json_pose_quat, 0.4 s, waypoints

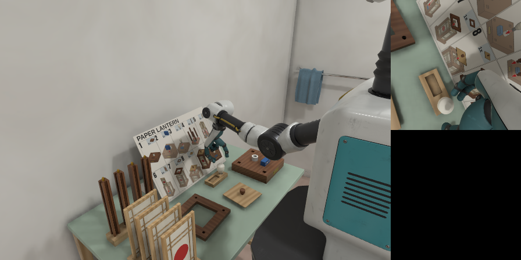R 563 -360 106, -37 -21 -90, 78 46 -43, 47, tips 15 16 124, 23 78 125, 6 78 125, -10 41 66, -21 39 60. Base. Camera -28 454 714, 60 -67 -43, -76 -65 -4
{"arm": {"position": [0.563, -0.360, 0.106], "rotation": [0.110, -0.487, -0.846, 0.189], "gripper": 0.047, "thumb": [0.015, 0.016, 0.124], "index": [0.023, 0.078, 0.125], "middle": [0.006, 0.078, 0.125], "ring": [-0.010, 0.041, 0.066], "little": [-0.021, 0.039, 0.060]}, "base": [0.000, 0.000, 0.000]}

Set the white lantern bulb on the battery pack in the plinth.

{"arm": {"position": [0.563, -0.360, 0.069], "rotation": [0.109, -0.488, -0.846, 0.188], "gripper": 0.048, "little": [-0.021, 0.039, 0.059]}}
